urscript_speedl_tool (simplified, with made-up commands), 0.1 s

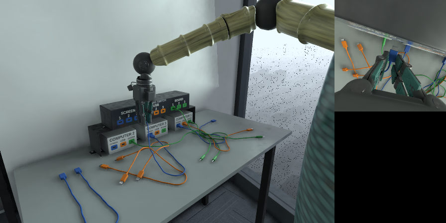R -104 287 815, -6 100 7, 76 0 65, 18. Camera 430, -1 30 95, 100 2 0

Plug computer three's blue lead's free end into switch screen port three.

speedl(in_tool([0.040, 0.002, 0.001, 0.00, 0.00, 0.00]), a=5)
rq_move(255)
